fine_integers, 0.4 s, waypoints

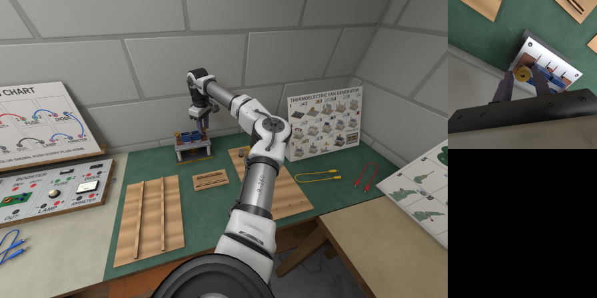R 873 -13 138, 0 0 -100, -79 62 0, 35. Base. Camera 252 -13 590, 72 -11 -69, -15 -99 0
87349,-1334,13826,-13782,28228,-3,3517,0,0,0

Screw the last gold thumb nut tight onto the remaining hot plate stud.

87347,-1301,13861,-16330,26833,-5,3516,3,3,2
